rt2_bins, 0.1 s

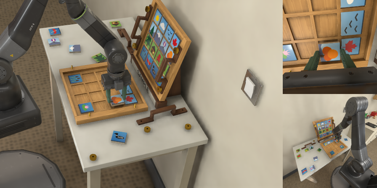R 463 -205 864, 3 -5 -100, 98 -20 4, 53. Base. Camera -175 -1270 2019, 43 60 -67, 85 -52 8

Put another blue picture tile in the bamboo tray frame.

0 128 128 126 128 128 128 155 128 128 128
